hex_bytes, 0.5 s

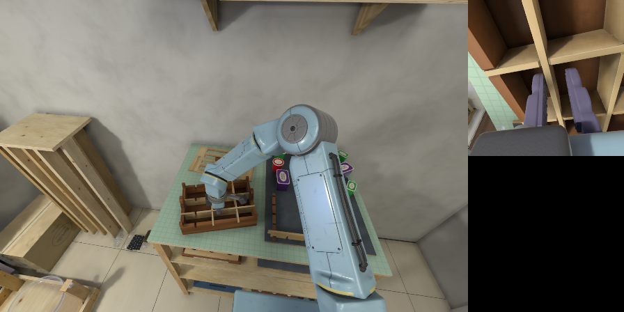R -59 676 424, 0 100 0, -13 0 99, 20. Camera 738, 0 68 73, 100 0 0

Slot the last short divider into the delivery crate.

58D7335397FC7FD887B8E
